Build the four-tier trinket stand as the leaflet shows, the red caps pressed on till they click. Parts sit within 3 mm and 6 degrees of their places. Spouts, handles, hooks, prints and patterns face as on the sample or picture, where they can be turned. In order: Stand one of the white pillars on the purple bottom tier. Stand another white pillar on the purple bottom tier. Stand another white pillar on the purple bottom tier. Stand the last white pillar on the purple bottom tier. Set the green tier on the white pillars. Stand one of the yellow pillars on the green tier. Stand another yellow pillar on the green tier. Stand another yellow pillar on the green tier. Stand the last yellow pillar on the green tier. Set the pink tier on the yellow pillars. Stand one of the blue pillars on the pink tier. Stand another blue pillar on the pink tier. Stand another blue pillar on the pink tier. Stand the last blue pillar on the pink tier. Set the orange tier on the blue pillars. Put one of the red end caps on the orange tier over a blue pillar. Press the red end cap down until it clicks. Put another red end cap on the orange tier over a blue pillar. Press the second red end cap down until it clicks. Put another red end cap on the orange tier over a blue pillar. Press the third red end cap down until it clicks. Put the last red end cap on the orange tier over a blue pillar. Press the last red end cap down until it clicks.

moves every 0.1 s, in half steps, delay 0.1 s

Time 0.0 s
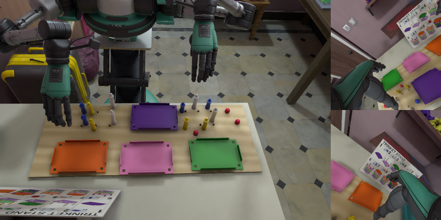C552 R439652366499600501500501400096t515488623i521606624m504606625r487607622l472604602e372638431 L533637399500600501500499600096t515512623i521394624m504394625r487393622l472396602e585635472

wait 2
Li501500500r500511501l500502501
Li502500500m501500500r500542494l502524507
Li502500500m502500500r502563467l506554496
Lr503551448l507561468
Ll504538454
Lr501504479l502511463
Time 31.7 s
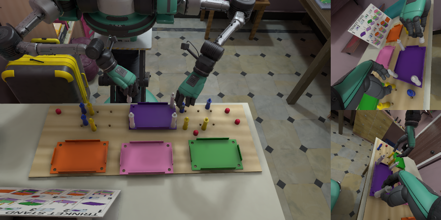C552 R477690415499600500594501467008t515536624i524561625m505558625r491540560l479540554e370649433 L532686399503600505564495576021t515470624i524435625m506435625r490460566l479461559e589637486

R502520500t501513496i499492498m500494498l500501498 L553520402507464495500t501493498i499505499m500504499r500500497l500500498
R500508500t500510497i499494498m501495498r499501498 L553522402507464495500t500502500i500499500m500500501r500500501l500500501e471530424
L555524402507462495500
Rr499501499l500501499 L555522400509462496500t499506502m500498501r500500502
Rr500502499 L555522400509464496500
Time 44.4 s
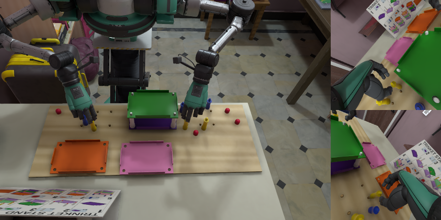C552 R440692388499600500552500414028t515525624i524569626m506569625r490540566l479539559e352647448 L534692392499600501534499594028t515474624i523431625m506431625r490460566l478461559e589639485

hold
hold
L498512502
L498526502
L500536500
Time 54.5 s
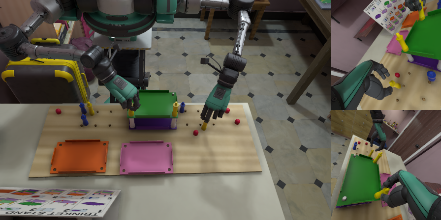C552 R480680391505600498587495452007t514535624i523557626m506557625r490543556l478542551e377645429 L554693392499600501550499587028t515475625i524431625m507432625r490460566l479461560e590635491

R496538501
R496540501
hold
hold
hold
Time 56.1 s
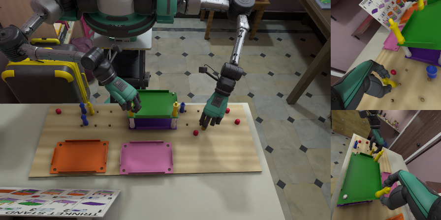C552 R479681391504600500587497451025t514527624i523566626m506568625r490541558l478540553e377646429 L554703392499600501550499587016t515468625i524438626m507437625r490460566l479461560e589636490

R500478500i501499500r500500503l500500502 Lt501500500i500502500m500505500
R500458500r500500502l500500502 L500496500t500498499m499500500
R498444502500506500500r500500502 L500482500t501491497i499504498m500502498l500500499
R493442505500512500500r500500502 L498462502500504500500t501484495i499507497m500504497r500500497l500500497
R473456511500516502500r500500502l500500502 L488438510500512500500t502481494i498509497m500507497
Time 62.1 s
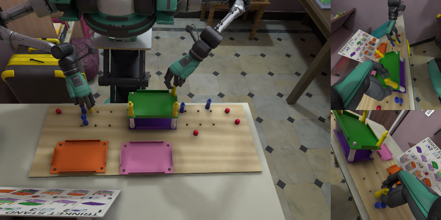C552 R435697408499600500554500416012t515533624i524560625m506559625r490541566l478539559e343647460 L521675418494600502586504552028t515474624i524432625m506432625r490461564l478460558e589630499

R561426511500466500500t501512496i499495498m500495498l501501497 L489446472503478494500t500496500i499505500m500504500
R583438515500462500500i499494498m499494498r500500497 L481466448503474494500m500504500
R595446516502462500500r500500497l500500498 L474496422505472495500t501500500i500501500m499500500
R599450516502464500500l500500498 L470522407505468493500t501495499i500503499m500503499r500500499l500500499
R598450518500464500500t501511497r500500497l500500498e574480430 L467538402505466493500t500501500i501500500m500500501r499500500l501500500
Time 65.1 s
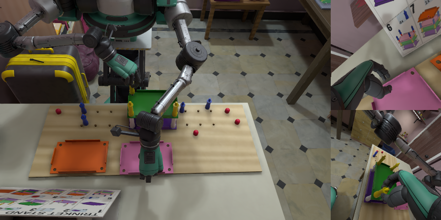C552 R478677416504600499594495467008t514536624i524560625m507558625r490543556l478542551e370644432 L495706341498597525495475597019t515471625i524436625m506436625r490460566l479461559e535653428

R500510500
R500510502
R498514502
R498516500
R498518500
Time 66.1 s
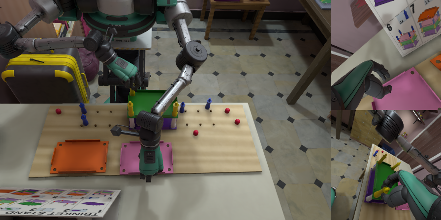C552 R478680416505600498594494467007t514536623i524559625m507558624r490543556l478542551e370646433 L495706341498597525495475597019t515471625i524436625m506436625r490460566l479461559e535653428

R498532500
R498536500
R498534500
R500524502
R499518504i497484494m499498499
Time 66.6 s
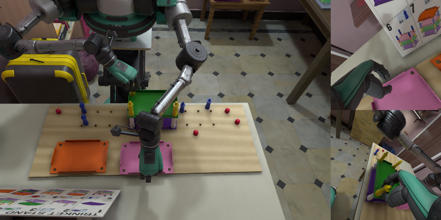C552 R478683415505600498594495467002t512539622i524562625m506551621r490543556l478542551e369647433 L495706341498597525495475597019t515471625i524436625m506436625r490460566l479461559e535654428

hold
Rt508521492i497484495m499496499
hold
hold
R502516500506500501500 L503504496
R502514498508500501500t506515494i498488496m500498498 L505510495
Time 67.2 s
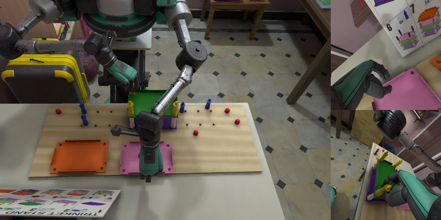C552 R478683415505600498594494467001t511540622i524562625m505550622r490543556l478542551e369647434 L495706341498597525495475597019t515471625i524436625m506436625r490460566l479461559e535653428

R502506500t502505499i499496499m500499500 L505514495
R502500502504500503500t500499500i500501500m500501500 L503518496498500500500
R502500502t500499500i500501500m500501500 L502524498
Rt500499500i500502500m500502500 L502526500
R500500502t501498500i500502500m500503501 L500516502
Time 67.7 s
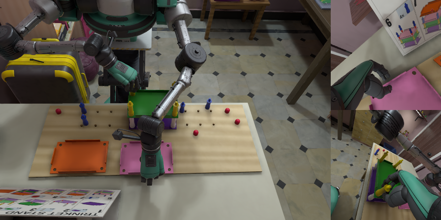C552 R478683415504600502594496467004t510538623i525564626m505551621r490543556l478542551e370647433 L496711340498597525495475597019t515471625i524436625m506436625r490460566l479461559e535655428

Rt501493500i500506500m500510502r500499501l500499501
Rt503485501i499509500m500519503r500499502
Rt503488501i499506499m501519502r500498506l501498505 Lt500496500i500502500m500503500
Ri499501500m501511502r500499504l501499504 L500500500t500493500i500505500m500505500
Rt502497501i500498500m501502501l501499506 Lm500505500
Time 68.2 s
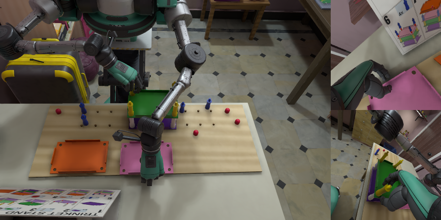C552 R478683415504600502594497467031t513525624i524572625m505570624r490541560l478540554e370647433 L496712340498597524495476597016t515469625i524437625m506438626r490460566l479461559e535656428

Rr500498503 Lt500494500i500505500m500505500
Rr500498503l500499504 Lt500494500i500505500m500505500
Rr500499503l500500502 Lt500495500i500505500m500505500
Rr500500502 Lt500494500i500505500m500506500
Lt500498499i499505500m500501499
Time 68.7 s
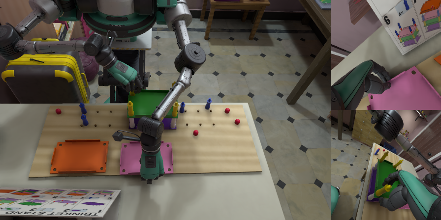C552 R478683415504600502594497467032t515523624i524570625m506570625r490539564l478539559e370647433 L496712340498597524495476597002t515461625i524445626m506445626r490460566l479461559e534656428

Rr500501501 Lt501488496i498504498m500505497r500500499l500500499
Rr500501501 Lt503478491i498507496m499509495r500500497l500500497
Lt504471487i497510495m499512494
Lt504473488i498511495r500500497l501499497
L500496500t503474488m499512493r500500497l501499498
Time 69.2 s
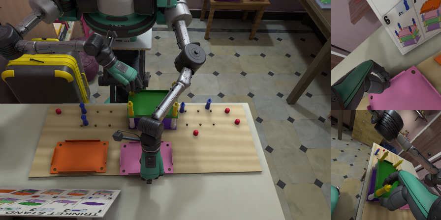C552 R478683415504600502594497467032t515523624i524570625m506570625r490540566l478539559e370647433 L496712340498597524495476597000t515459624i523446625m507446625r490460563l479461557e534656428

L500480500r500500497l501499498e505486497
R500496500 L500458500r500500497l500500498e507476495
R500478500 L500434500
R500458500 L500416502502500500500r500499497l500500498
R500448502500502500500 L500404502
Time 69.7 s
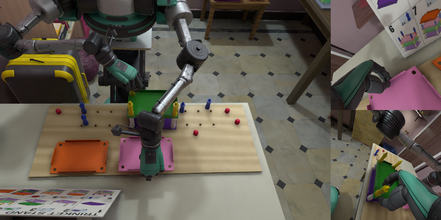C552 R478680415504600502594496467032t515523624i524570625m506570625r490540566l478539559e370646433 L496702340498597524495476597000t515459624i525446625m507446625r490460559l479460554e536652428

R498444500500504502500t500502500i500498500m500498500 L500400502502500500500
R487446495500508502500t500505499 L501400508r499499499l500499498
R472458489500510502500t500502500 L501402516504502501500
R449486478500510502500 L503412537e528464505
R430514471500512502500 L506424558r500499499
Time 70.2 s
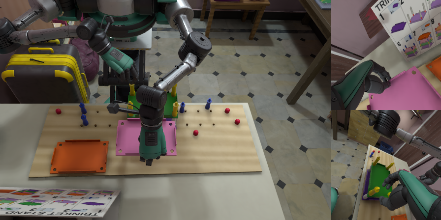C552 R474668413503600501592497461028t515526624i524569625m506568625r490540566l478539559e369640433 L496676343498597526495474596000t515458624i525446625m507446625r490459557l478459551e537642426

R419532465500514502500 L508440577
R416540462499514504500 L508452587502500500500
R414542462499514504500 L509468593504500501500
R413542464499516504500e447504555 L509476595
R413542464500516502500e453500554 L508482597504500501500
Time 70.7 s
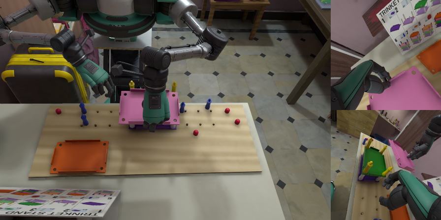C552 R451677404501600501586499450028t515525624i524568625m506568625r490540566l478539559e354643445 L498663365498596526495474596000t515458624i525446625m507446625r490458556l478459551e552639432

R415544464500514502500 L508484597
R425554468499514504500e470498541 L508500589506502499500
R438558472499514504500e476480532 L507516572
R462554483500510502500e487484518 L504530543504500501500
R485544493500506502500e497498508 L503534519e516510515
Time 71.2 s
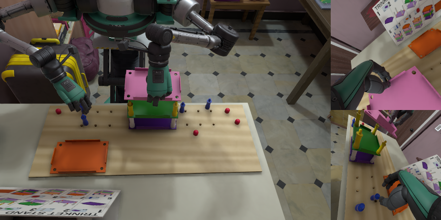C552 R432691395499600500579501438028t515525624i524568625m506568625r490540566l478539559e344642457 L500662387499596528496472596000t515458624i525446625m507446625r490458556l478459551e564642441

R496524497 L501524506e507504507
R500508500 Le502500502
hold
hold
L500500500
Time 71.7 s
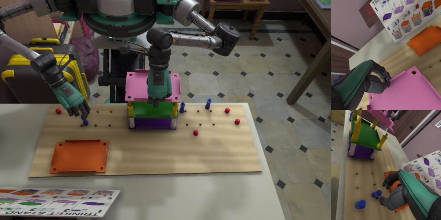C552 R431695395499600500578501437028t515525624i524568625m506568625r490540566l478539559e343642458 L500666389498596529496471596000t515458624i525446625m507446625r490458556l478459551e566643443

L500504500494500499500
R500498500 L500508500488500498500t504474488r500499499
L502510502486500497500
L500510502486500497500
L500510502490500498500
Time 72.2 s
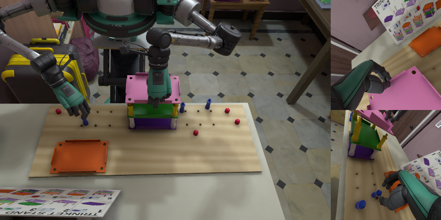C552 R431695395499600500578501437028t515525624i524568625m506568625r490540566l478539559e343642458 L501668388500598521496479598000t515458624i525446625m507446625r490457556l478459551e568644445

L500510502
L500510500
L500510500
L500510500
L500510500
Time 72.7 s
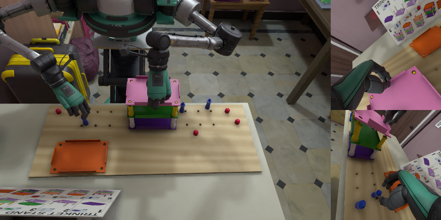C552 R431695395499600500578501437028t515525624i524568625m506568625r490540566l478539559e343642458 L500671388500598518496482598000t515458624i525446625m507446625r490457556l478459551e569645446

L500510500
L500510500
L500508500
hold
L500500502
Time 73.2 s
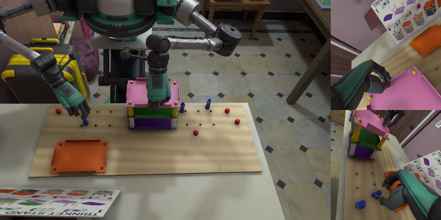C552 R431695395499600500578501437028t515525624i524568625m506568625r490540566l478539559e343642458 L500674388500598518496482598000t515458624i525446625m507446625r490457556l478459551e569646447

hold
Lt504478490i497509496m498511494
R500510500 Lt501491497i499504499m499505498
R500522500 L500498500t500501500i500499500m500499500
R500532500 Lt500501500
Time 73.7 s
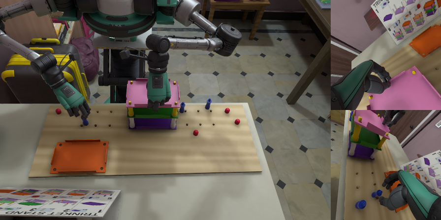C552 R431697395499600500578501437028t515525624i524568625m506568625r490540566l478539559e343642458 L500674388500598518496482598000t515459625i524446625m507445625r490457556l478459551e569646447

R500538500t500501500i500498500m500498500 Lt500501500i500498500m500498500
R502536500t500505500i500495500m500495500 Lt500501500i500498500m500498500
R500530500i500495500 Lt500504500i500496500m500496500r500500501
R500518500t500505500i500495500m500495500 Lt500510499i500492500m500492500r500501502l501502503
Rt500504500i500495500m500495500 Lt500508499m500494500r500502506l500502505
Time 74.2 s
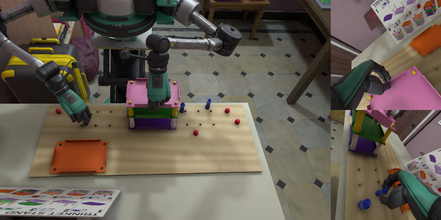C552 R431706395499600500578501437019t515530624i524564625m506564625r490540566l478539559e344645457 L500674388500598518496482598007t515463625i524442625m507441625r490457556l478459551e569646447

Rt500504500i500495500m500495500 Li499496500m499496500r500501504
Rt500504500i500494500m500495500 L500498500t500502500r500503504
Ri500496500m500495500 L502482500498502500500r500502504l500499503
Rt500500499i500500499m500497500 L504462501t500502500i500498500m500498500
R500484502t501508498i499497499m500498499 L521456494498504502500t500504500i500495500m500496500
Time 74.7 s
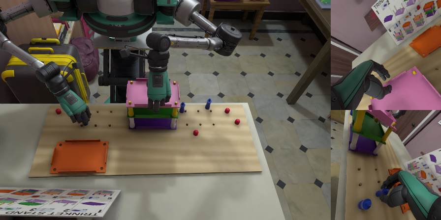C552 R431706394499600500578501437011t515532625i524558626m506558626r490540566l478539559e344645457 L501671388500598518496482598019t515471624i524436625m506436625r490461563l478460557e569646447

R500464500t502515496i499494498m500496497r500500497l501500498 L541460485496504501500m500496500r500499501l500500501
R511438498498498500500t501516496i499493498m500495497 L567478480495506503500r500499502l501501502
R527418499500494500500t501512496r500500497l501500497 L584498475493508503500
R549414497500492500500t501512496i498492497m499493497r500500497 L593520481493508503500e547496566
R570418495500492500500l501500498 L594536489493506503500e547494576
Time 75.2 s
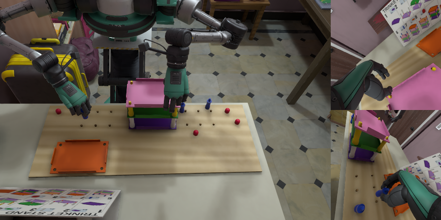C552 R434692394499600500580501439009t515534624i525559626m506558625r490540563l479539557e345642456 L516666383499599513502487599028t515474624i524432625m506432625r490460566l479461559e575644453

R582424495500492500500r500500497l500500498 L582544509493506503500
R589426494500492500500 L565546532493508503500
R589428494500492500500m500495498r500501497l500500498e565468437 L544548559493508503500
R587428494500492500500e566466443 L525546576493508503500
R586428496500494498500r500501498l500501498e573464448 L508546587495508505500
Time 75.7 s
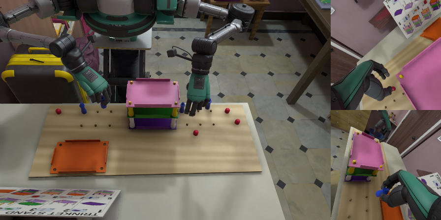C552 R457672392498600500584501446009t515534624i524558626m506557625r490540559l479540554e358635440 L533678391497600508509493599028t515474624i524432625m506432625r490460566l479461560e587640477

R586430496500494498500 L497544591495506505500
R578446494498494500500 L491548584495506503500
R566470496498494500500r500501499l500501498 L491554572495508503500
R543500496t502513496m500494497 L493552548497506504500
R521522498500496500500i498492497l500501499 L496544524497504504500
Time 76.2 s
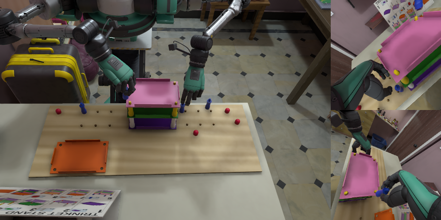C552 R477658391499600500587501450009t515534624i524558626m506557625r490541557l478541552e377628429 L532691412493600503516498599028t515474624i524432625m506432625r490460566l479461560e589628501

R504524499t502514495i498491497r499501499 L497528508
R500510500
R500502500498500498500 L500500500
hold
hold
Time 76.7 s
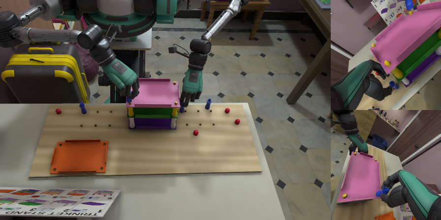C552 R479662391499600499588500452008t515534624i524558626m506557625r490543556l478542551e379629428 L532696414492600502517499599028t515474624i524432625m506432625r490460566l479461560e589626504

Rt502515495m500494497
R500500502498500498500t502522492i497487495m500491495
R500502502499500494500m500490495
R500504502499500494500
R500508500t503520493i498488496m499491496
R500510500
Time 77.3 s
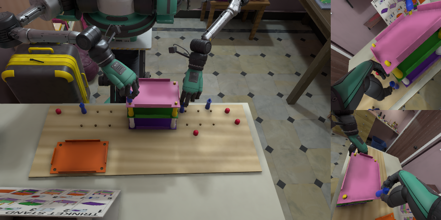C552 R479663391502600499587497452008t515535624i524558626m506557625r490543556l478542551e377631428 L532696414492600502517499599028t515474624i524432625m506432625r490460566l479461560e589626503

R500510500
R500510502
R500510502
R498514502t503522492i497486495m500491496
R498516500t503524490i497485494m500489495r500501500
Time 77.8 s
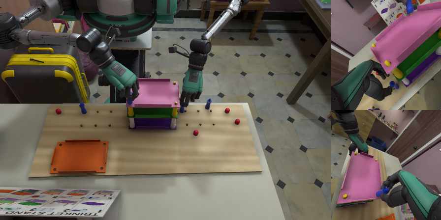C552 R479665391503600498587497452007t515535624i524558626m505556625r490543556l478542551e377632429 L532696414492600502517499599028t515474624i524432625m506432625r490460566l479461560e589626503

R498520500t504527489i496484493m500488494
R498522500
R498522500
R498524500
R498528500
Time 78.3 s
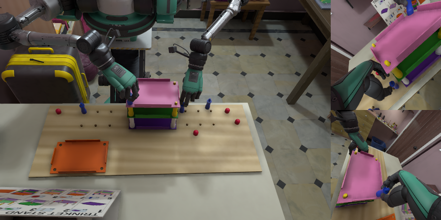C552 R479666391503600498587496452007t515536624i523558626m505556625r490543556l478542551e377633429 L532696414492600502517499599028t515474624i524432625m506432625r490460566l479461560e589626503

R498528502
R498532502
R498536502
R498538502
hold
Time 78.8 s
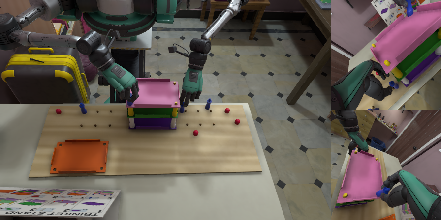C552 R479667391504600497587495452007t514536624i523558625m505556624r490543556l478542551e376633429 L532696415492600502517499599028t515474624i524432625m506432625r490460566l479461560e589626503

hold
hold
R498518502t502517494i499491497m500493497 L500512498
R498504502t500503499i500498499m500499499 L500526498
R500504500t500499500i500501500m500501500 L500536498
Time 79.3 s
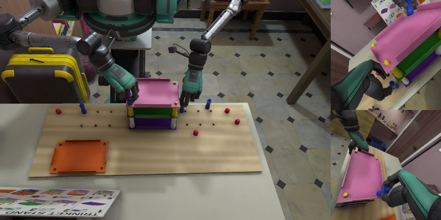C552 R479668391504600497587495452007t514536624i524559626m505556624r490543556l478542551e376633429 L532697415492600502517499599028t515474624i524432625m506432625r490460566l479461560e589626503

R500504500t500498500i499501500m500501500 L500538500t500498500i500502500m500503500
Rt500498500i499502500m500502500 L500534500t500495500i500504500m500505500
Rt500498500i499502500m500503500 L500530500i500504500m500505500
Rt500493500i500507499m500509500r500498502l500499502 L500518500t500496500i500504500m500505500
Rt501493500i500508499m501511500r500499503l501498503 Lt500497500i500504500m500505500
